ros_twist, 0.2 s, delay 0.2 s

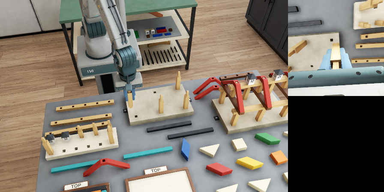R 485 110 1033, 0 -1 -100, 0 -100 1, 19. Base. Camera 1224 60 1816, -68 10 -73, 19 98 -4

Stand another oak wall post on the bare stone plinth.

twist: {linear: {x: -0.002, y: 0.005, z: -0.027}, angular: {x: 0.00, y: 0.00, z: 0.00}}
gripper: {position: 0.000}
cmd_vel: {linear: {x: 0.000, y: 0.000}, angular: {z: 0.00}}
